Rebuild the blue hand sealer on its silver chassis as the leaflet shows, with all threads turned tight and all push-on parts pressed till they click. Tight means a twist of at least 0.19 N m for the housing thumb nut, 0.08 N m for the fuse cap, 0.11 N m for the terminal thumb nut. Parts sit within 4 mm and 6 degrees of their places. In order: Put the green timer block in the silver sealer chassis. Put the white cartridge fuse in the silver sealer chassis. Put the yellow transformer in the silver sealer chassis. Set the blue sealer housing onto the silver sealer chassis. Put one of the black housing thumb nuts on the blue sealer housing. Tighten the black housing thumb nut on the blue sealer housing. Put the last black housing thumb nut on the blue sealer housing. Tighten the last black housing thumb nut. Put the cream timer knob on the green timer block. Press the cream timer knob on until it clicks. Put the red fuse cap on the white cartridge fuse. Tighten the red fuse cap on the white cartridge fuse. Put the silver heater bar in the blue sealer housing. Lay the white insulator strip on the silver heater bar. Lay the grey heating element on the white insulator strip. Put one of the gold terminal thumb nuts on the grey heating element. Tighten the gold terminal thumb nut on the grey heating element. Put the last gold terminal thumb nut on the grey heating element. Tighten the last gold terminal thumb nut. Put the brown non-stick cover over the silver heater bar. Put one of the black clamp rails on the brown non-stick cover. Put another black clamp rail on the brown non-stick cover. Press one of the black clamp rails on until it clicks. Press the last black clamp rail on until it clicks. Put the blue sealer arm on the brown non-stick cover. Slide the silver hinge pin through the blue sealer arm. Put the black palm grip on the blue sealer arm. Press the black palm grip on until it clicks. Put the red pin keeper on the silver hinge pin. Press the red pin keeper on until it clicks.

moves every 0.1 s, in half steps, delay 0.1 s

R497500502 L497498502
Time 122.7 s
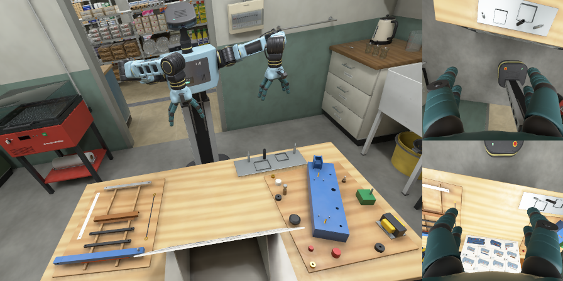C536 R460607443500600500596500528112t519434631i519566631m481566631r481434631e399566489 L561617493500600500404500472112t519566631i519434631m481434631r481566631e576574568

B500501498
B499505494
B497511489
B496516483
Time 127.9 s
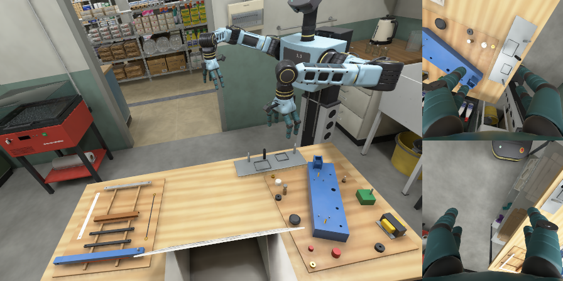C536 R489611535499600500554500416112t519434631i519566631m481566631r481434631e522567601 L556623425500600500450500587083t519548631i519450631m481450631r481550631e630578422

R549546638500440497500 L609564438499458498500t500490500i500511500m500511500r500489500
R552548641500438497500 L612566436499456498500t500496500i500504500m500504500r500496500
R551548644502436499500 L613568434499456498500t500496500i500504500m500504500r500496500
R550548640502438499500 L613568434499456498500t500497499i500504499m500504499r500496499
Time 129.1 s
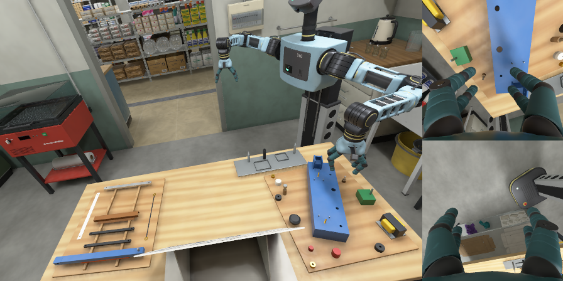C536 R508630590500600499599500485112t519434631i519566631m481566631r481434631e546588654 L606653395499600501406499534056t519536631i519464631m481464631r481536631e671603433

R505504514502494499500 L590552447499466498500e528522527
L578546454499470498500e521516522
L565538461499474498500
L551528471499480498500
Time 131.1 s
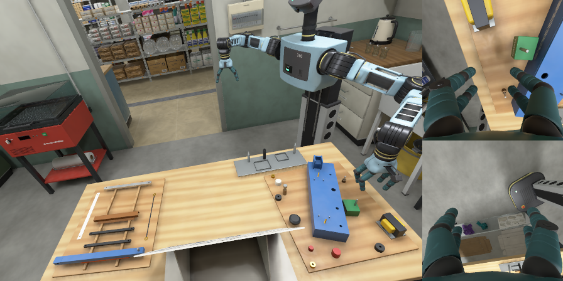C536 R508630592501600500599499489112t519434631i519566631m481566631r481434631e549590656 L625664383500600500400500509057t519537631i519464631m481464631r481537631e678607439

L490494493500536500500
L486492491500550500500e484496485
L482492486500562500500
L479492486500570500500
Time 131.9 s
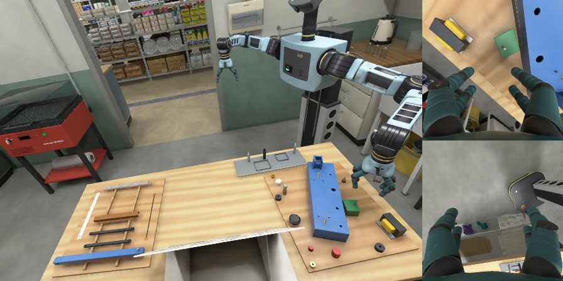C536 R508630592501600500599499489112t519434631i519566631m481566631r481434631e549590655 L620663379500600500420500560061t519538631i519461631m481461631r481538631e673604435

L475498484498580501500
L475500484498580501500
L475502484500580500500
L475504484500578500500
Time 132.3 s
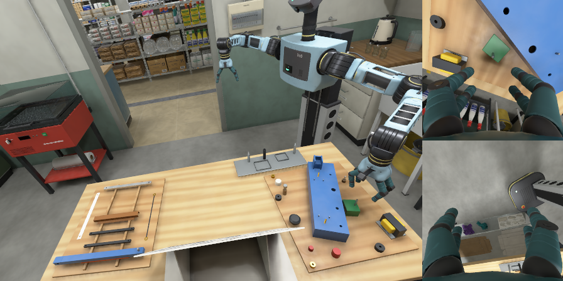C536 R508630592501600500599499489112t519434631i519566631m481566631r481434631e549590656 L616663376500600500453500588061t519538631i519461631m481461631r481538631e669602432

L478506484500576500500
L480506487498568501500
L484504489498558501500
L488504491498542501500
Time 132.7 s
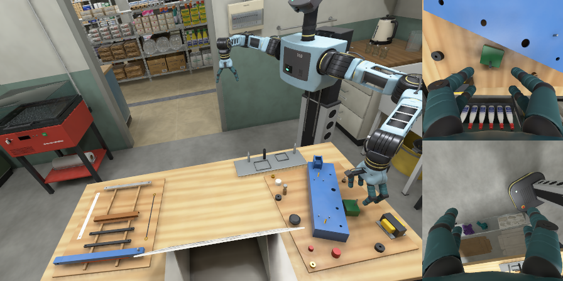C536 R508630592501600500599499489112t519434631i519566631m481566631r481434631e549590656 L613664374500600500493500600061t519538631i519461631m481461631r481538631e665599429

L491502494500530500500
L496500498500518500500
hold
hold
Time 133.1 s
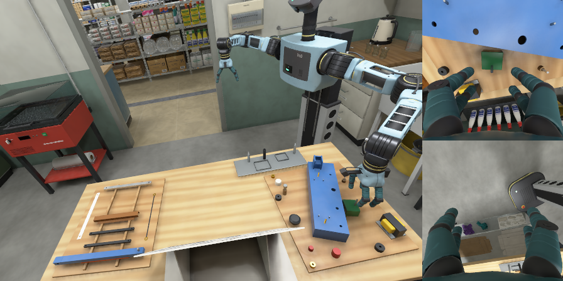C536 R508630592501600500599499489112t519434631i519566631m481566631r481434631e549590656 L611664372500600500512500599061t519538631i519461631m481461631r481538631e663598428

L501498502
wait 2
L501504502
L500508500
L502518499
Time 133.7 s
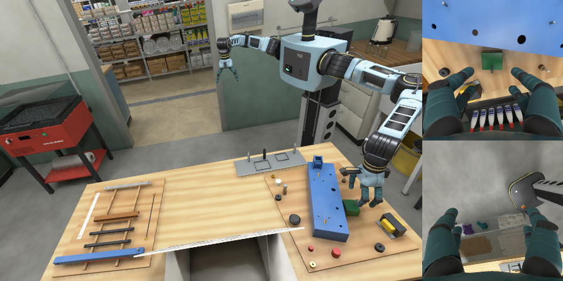C536 R508630592501600500599499489112t519434631i519566631m481566631r481434631e549590656 L611665372500600500514500599061t519538631i519461631m481461631r481538631e663598428

L502528499
L503540500
L503546500
L503550500498502501500
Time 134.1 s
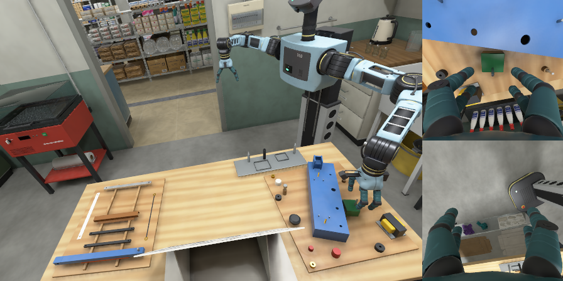C536 R508630592501600500599499489112t519434631i519566631m481566631r481434631e549590656 L611669372500600500514500599061t519538631i519461631m481461631r481538631e661598427

L501552502
L501546502
L501538502
L501528502
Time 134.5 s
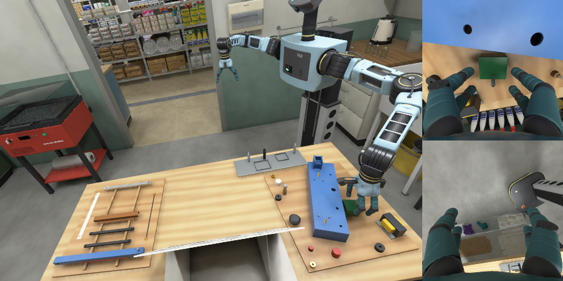C536 R508630592501600500599499489112t519434631i519566631m481566631r481434631e549590656 L611677372500600500515500599061t519538631i519461631m481461631r481538631e659597426

L501518502
L501510502
hold
hold
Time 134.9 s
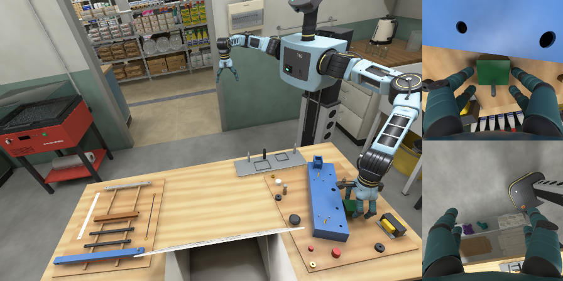C536 R508630592501600500599499489112t519434631i519566631m481566631r481434631e549590656 L611681372500600500515500599061t519538631i519461631m481461631r481538631e658597425

hold
hold
Lt500488500i500512500m500512500r500488500
hold
Lt500488500i500512500m500512500r500488500
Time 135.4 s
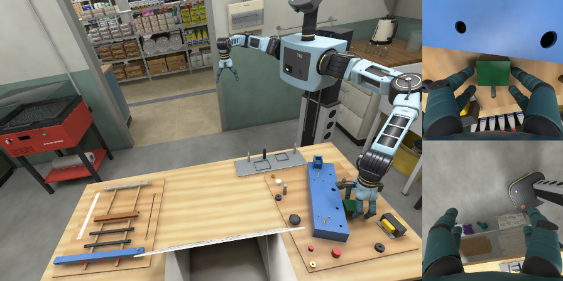C536 R508630592501600500599499489112t519434631i519566631m481566631r481434631e549590656 L611681372500600500515500599057t519536631i519463631m481463631r481536631e658597425

Lt500502500i500499500m500512500r500488500
Lt500495499i500506499m500505499r500495499
Lt500487496i500520495m500514495r500485495
Lt500478493i500532490m500523490r500476489
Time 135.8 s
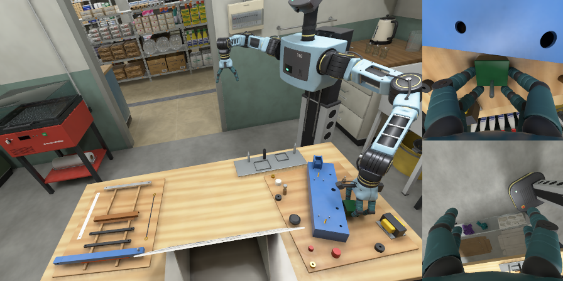C536 R508630592501600500599499489112t519434631i519566631m481566631r481434631e549590656 L611681372500600500515500599048t519531632i519467631m481477631r481522631e658597425

Lt500477492i500535487m500524489r500475488
Lt500476492i500538486m500518492r500482491
Lm500510496r500491496
L501492502t500477493i500537486
L501486502
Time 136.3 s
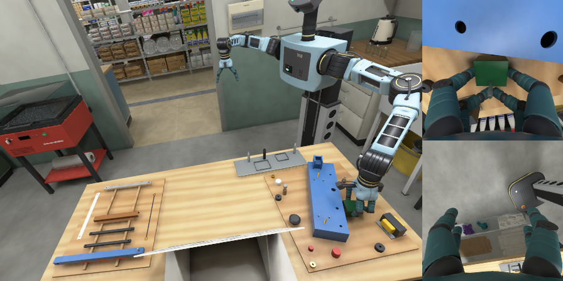C536 R508630592501600500599499489112t519434631i519566631m481566631r481434631e549590656 L611681372500600500515500599044t519528630i519468631m481494625r481505624e658597425

L501476502
L501464502
L501444502
L500426503500498500500
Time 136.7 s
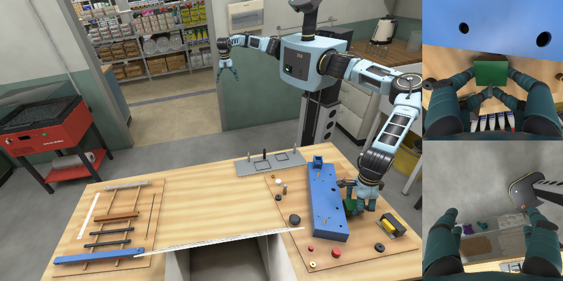C536 R508630592501600500599499489112t519434631i519566631m481566631r481434631e549590656 L611678372500600500515500599044t519528630i519468631m481494625r481505625e659597426

L496410505500496500500
L490402513500492500500
L476404525500482500500
L462414539502472499500
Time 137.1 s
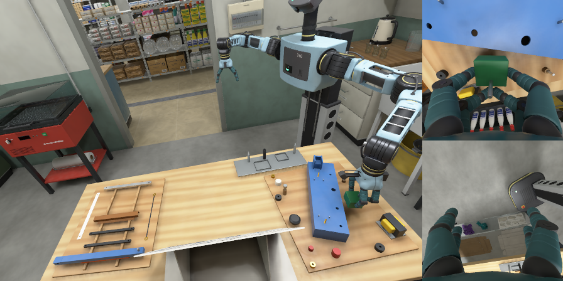C536 R508630592501600500599499489112t519434631i519566631m481566631r481434631e549590656 L610666372500600499513501599044t519528630i519468631m481494625r481505625e662597427

L441436557502458499500
L423456573502446499500
L409476589500436500500
L405488600500428500500
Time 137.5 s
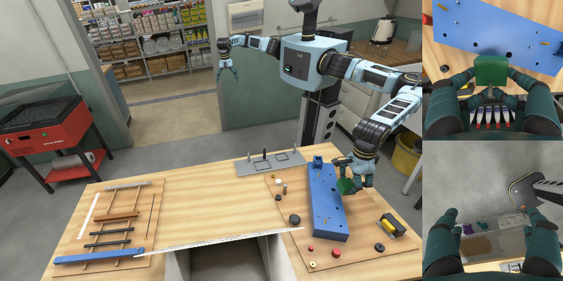C536 R508630592501600500599499489112t519434631i519566631m481566631r481434631e549589656 L602655379500600500494500600044t519528630i519468631m481494625r481505625e662596427

L405496610500426500500
L408498614501424502500
L413498621501424502500
L421498625501422502500
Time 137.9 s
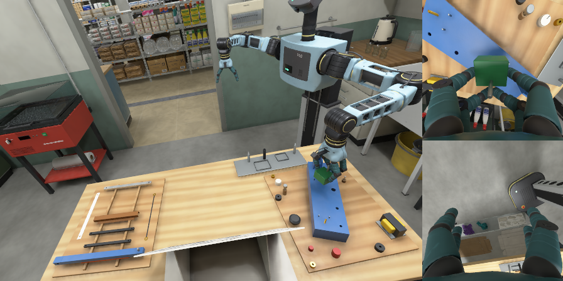C536 R508630592501600500599499489112t519434631i519566631m481566631r481434631e549590656 L587653395501600499457501590044t519528630i519468631m481494625r481505625e658595425

L429498631501422502500
L437500635503422500500
L444500638503424500500
L452500642503424500500
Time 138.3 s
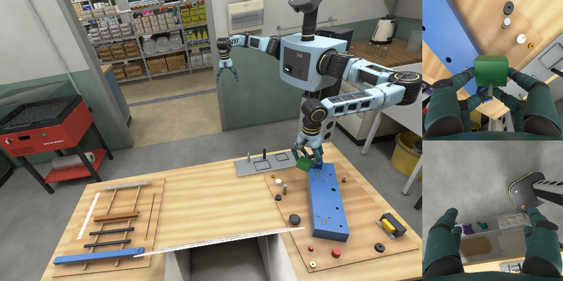C536 R508630592501600500599499489112t519434631i519566631m481566631r481434631e549590656 L575653414501600499424501565044t519528630i519468631m481494625r481505625e651593423

L458500644501424502500
L466500644501424502500e437484493
L473506640501428502500e437484493
L480514630501432502500e434486495
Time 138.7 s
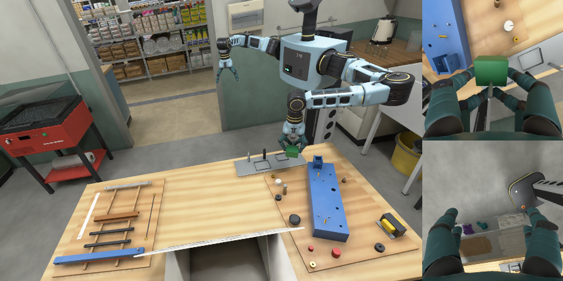C536 R508630592501600500599499489112t519434631i519566631m481566631r481434631e549590656 L568653436501600499404501529044t519528630i519468631m481494625r481505625e642591421

L486530611503442500500e438494497
L490546590503454500500e442500499
L495566564503468500500e448508501
L497580540501480502500
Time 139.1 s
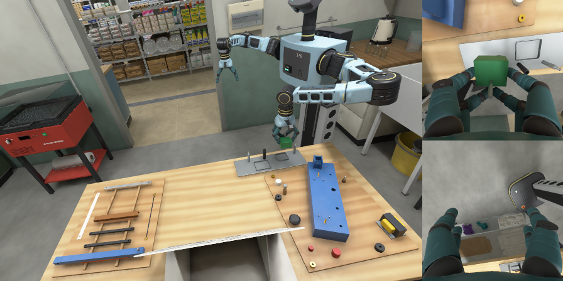C536 R508630593501600500599499489112t519434631i519566631m481566631r481434631e549590656 L564657454501600499400501497044t519528630i519468631m481494625r481505625e632590421

L501584522
L503578510
L502560503
L504544502
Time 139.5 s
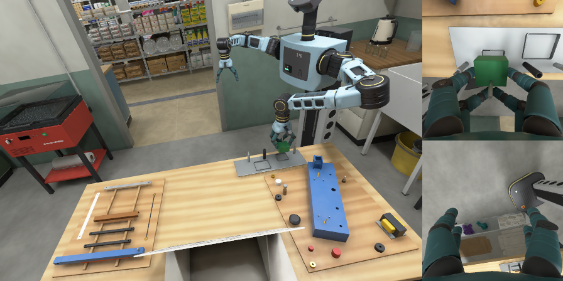C536 R508630592501600500599499489112t519434631i519566631m481566631r481434631e549589656 L564669459501600500401501488044t519528630i519468631m481494625r481505625e626592421

L503524500
hold
hold
hold
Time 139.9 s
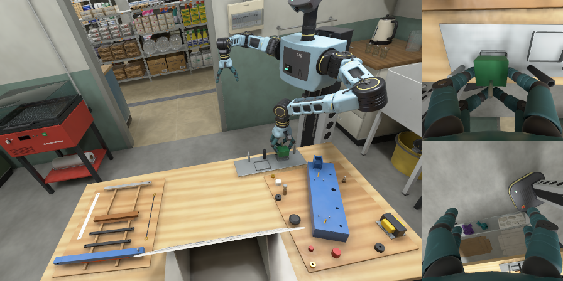C536 R508630592501600500599499489112t519434631i519566631m481566631r481434631e549589656 L564675459500600500401500488044t519528630i519468631m481494625r481505625e625594421

hold
hold
L502500499
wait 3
L503500500
L503502500
L500506500500500497500
L500508500499502496500
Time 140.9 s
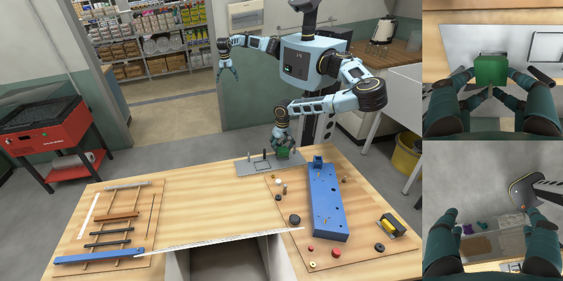C536 R508630592501600500599499489112t519434631i519566631m481566631r481434631e549589656 L564676459500600500401500488044t519528630i519468631m481494625r481505625e625594421

L497510500
L497512500498502497500
L500514500
L500516500
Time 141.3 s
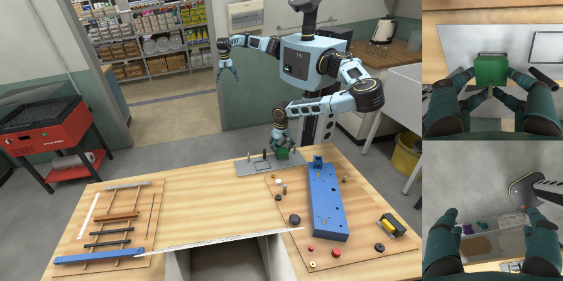C536 R508630592501600500599499489112t519434631i519566631m481566631r481434631e549589656 L563677459503600499401502489044t519528630i519468631m481494625r481505625e623595421

L503518500
L503518500
L503514500
L503510500
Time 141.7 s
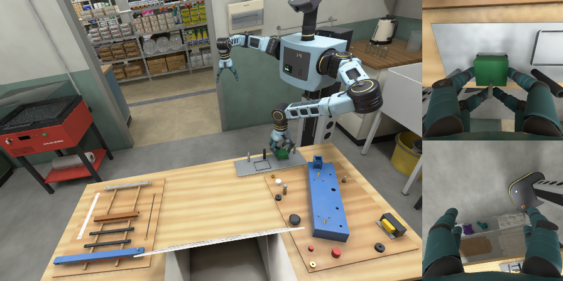C536 R508630592501600500599499489112t519434631i519566631m481566631r481434631e549589656 L563680459503600499401503489044t519528630i519468631m481494625r481505625e622596422

L503506500
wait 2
Lt500483496i500529491m500508496r500492496
L503504500502502499500t500494499i500510498m500503499r500497499
Lt500501500i500499500m500499500r500501500
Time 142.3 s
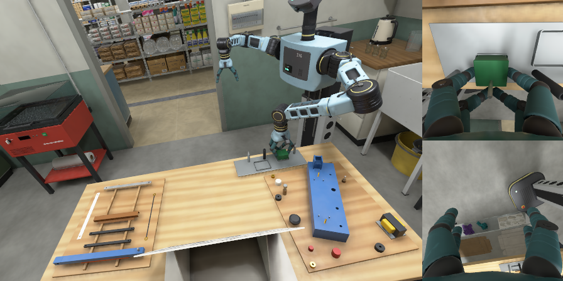C536 R508631593501600500599499489112t519434631i519566631m481566631r481434631e549589656 L563681459503600498401502489044t519528630i519468631m481494625r481506625e621596422

L503504500502500499500t500503500i500497500m500497500r500503500
L503498500t500505500i500496500m500495500r500505500
L503490500t500512500i500489500m500478504r500523504
L503472500t500510500i500492500m500476505r500525505
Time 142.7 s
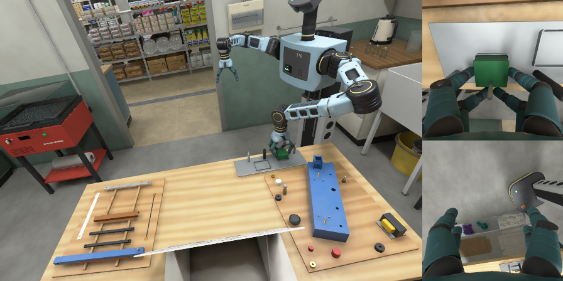C536 R508631592501600500599499489112t519434631i519566631m481566631r481434631e549589656 L563681459503600499401503489052t519532631i519464631m481490626r481510625e621596422

L503454500t500503500i500498500m500478504r500522504
Re499502498 L500436500i500504500m500487502r500513502e513474498
L500428500m500493501r500507501
L500434500
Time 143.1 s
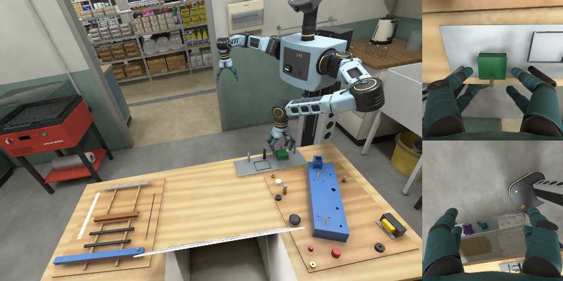C536 R508630592501600500599499489112t519434631i519566631m481566631r481434631e549589656 L563674459503600499401503489062t519538631i519460631m481466631r481534630e623594421

L503448500m500498500
L503468500
Lm500499500r500501500
hold
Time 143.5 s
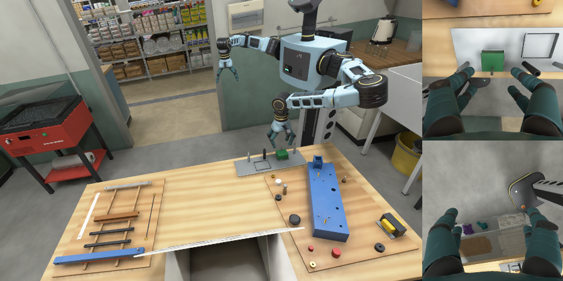C536 R508630593501600500599499489112t519434631i519566631m481566631r481434631e549590656 L563666459503600499401503489060t519538631i519462631m481464631r481536631e625591421

hold
hold
L506490498500502500500t500488500i500512500m500512500r500488500
L511478492500506500500
L521460484501512502500t500488500i500512500m500512500r500488500
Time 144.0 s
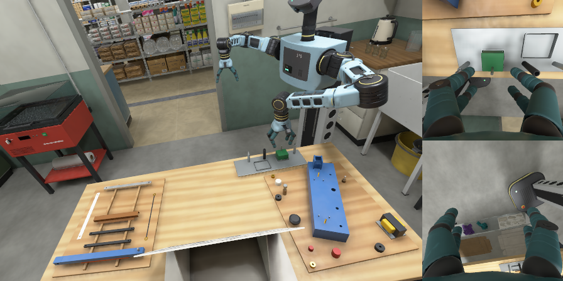C536 R508630592501600500599499489112t519434631i519566631m481566631r481434631e549590656 L563666459503600499401503489055t519535631i519464631m481465631r481535631e625591421

L530444477501518502500t500489500i500513500m500512500r500488500
L543430465501528502500t500497500i500505499m500505499r500495499
L558424454500536500500t500488496i500520493m500520493r500480493
L574430439500546500500t500498500i500504499m500504499r500497499
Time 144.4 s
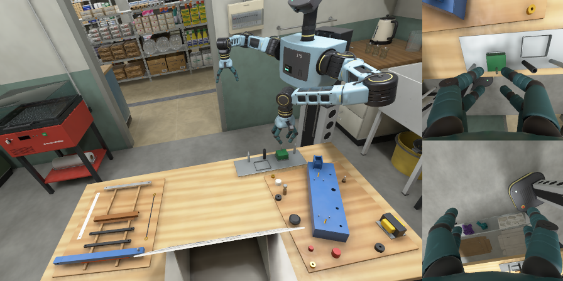C536 R508630592501600500599499489112t519434631i519566631m481566631r481434631e549590656 L567658456502600499400502498026t519521631i519479631m481479631r481521631e633590421

L587442429500554500500t500488496i500519493m500518493r500483493
L597460419500562500500t500501502i500496503m500495503r500505503
L606476412500568500500t500494498i500509497m500509497r500491497
L613488407500570500500t500504503i500491504m500491504r500508504e631548561
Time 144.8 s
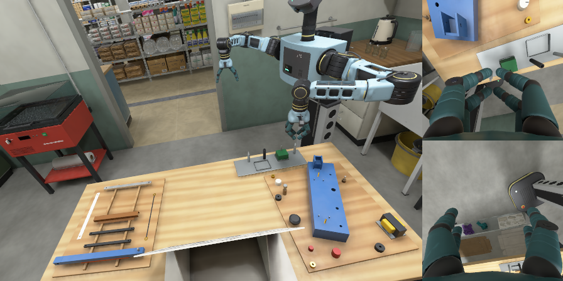C536 R508630592501600500599499489112t519434631i519566631m481566631r481434631e549590656 L579649445501600499403501524004t519512628i519492627m481492627r481508627e652593423

L616496405500572500500
L616502405500572500500i500492503
L613508407500572497500
L606518415499566498500t500501500e575526569
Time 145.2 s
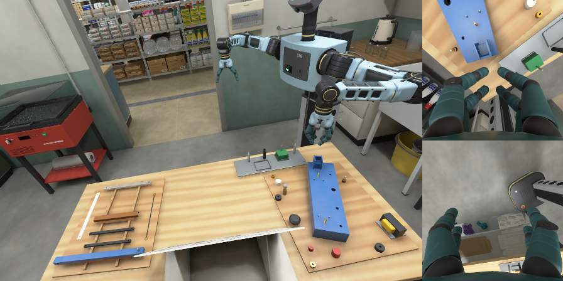C536 R508630592501600500599499489112t519434631i519566631m481566631r481434631e549590656 L596647431499600500419499558015t519516631i519485631m481485630r481515630e672600434

L597532422500560497500e560520560
L582550433499552498500e546516551
L572568443499544498500e533510540
L558582454499536498500e526506531
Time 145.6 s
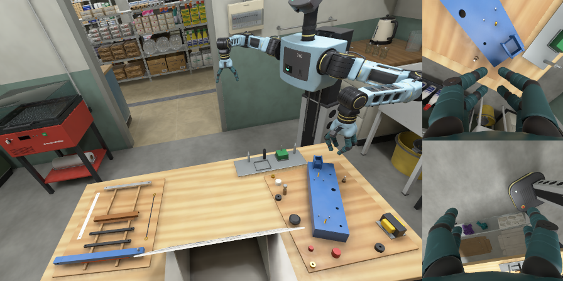C536 R508630592501600500599499489112t519434631i519566631m481566631r481434631e549590655 L611651418500600501442499582017t519517631i519484631m481484631r481516631e683604444

L548592464499530498500e514502519
L538588471499524498500e508502511
L532578476500518500500
L524558482498514501500
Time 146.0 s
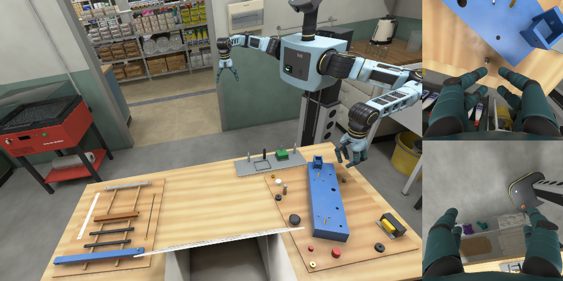C536 R508630592501600500599499489112t519434631i519566631m481566631r481434631e549590656 L619664412500600501458499591017t519517631i519484631m481483631r481516631e686604447

L517540490
L511522494
hold
hold
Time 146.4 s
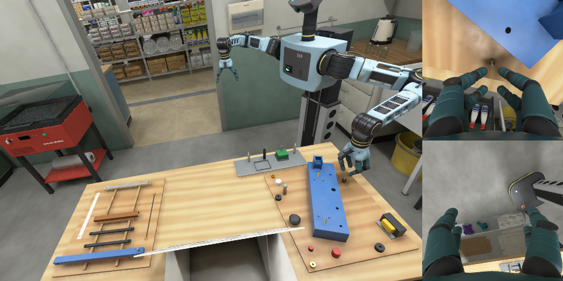C536 R508630592501600500599499489112t519434631i519566631m481566631r481434631e549590655 L622672409500600501463499593017t519517631i519484631m481483631r481516631e686604448

hold
hold
L500504500
L500510500499502498500
L500520500
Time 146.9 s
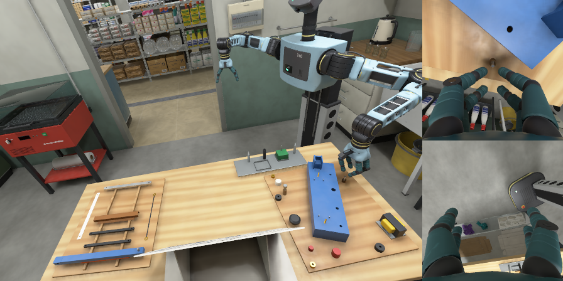C536 R508630592501600500599499489112t519434631i519566631m481566631r481434631e549590655 L622673409500600500463500593017t519517631i519484631m481483631r481516631e687604448

L501528502
L501532502
L501532502
L501524502
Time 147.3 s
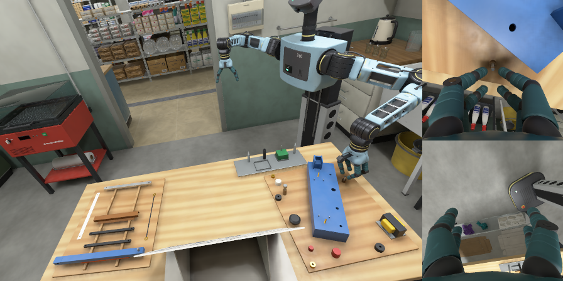C536 R508630592501600500599499489112t519434631i519566631m481566631r481434631e549590655 L622677409501600500464500593017t519517631i519484631m481483631r481516631e686604447

L501518502e496508498
hold
hold
hold
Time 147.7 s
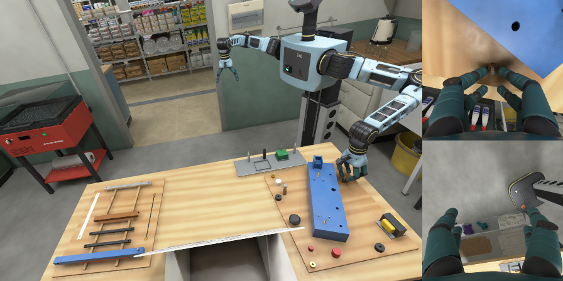C536 R508630592501600500599499489112t519434631i519566631m481566631r481434631e549590655 L622680409501600500464500593017t519517631i519484631m481483631r481516631e685604446

hold
Lt500495500i500505500m500505500r500496500
hold
Lt500495500i500505500r500496500
Lt500495500i500505500m500505500r500496500
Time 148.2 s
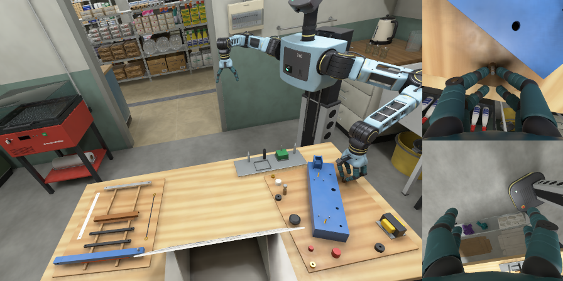C536 R508630592501600500599499489112t519434631i519566631m481566631r481434631e549590655 L622680409501600500464500593009t519512631i519487631m481487631r481513631e685605446

Lt500495500i500505500m500505500r500496500
Lt500495500i500505500m500505500r500496500
Lt500500499i500500499m500505500r500496500
Li500500499m500504500r500496500
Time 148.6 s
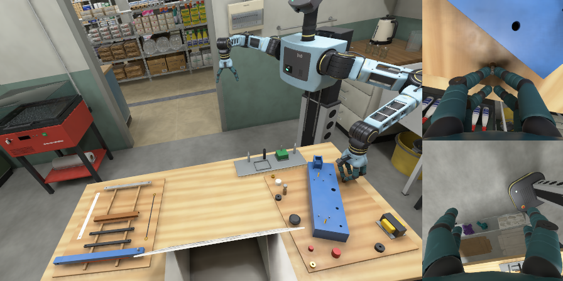C536 R508630592501600500599499489112t519434631i519566631m481566631r481434631e549590655 L622680409501600500464500593003t519509632i519490632m481492631r481509631e685605446

Lr500496500
Lt500495499i500507498m500504498r500497498
Lt500492498i500511496m500508496r500493496
hold
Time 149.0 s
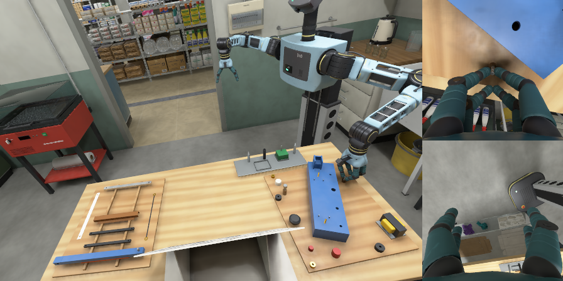C536 R508630592501600500599499489112t519434631i519566631m481566631r481434631e549590655 L622680409501600500464500593003t519509631i519490631m481494631r481507631e685605446

hold
hold
L501494502
L501488502
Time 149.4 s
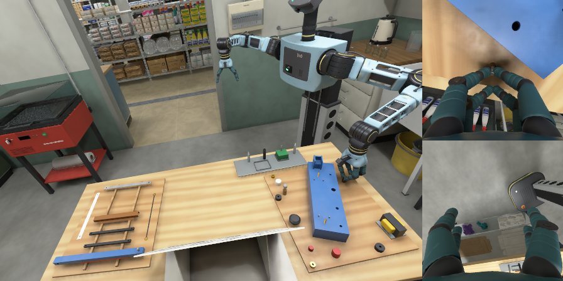C536 R508630592501600500599499489112t519434631i519566631m481566631r481434631e549590655 L622680409501600500464500593002t519508631i519490631m481495631r481507630e685605446

L501478502
L501466502
L496450505
L487432510500498500500e502498503
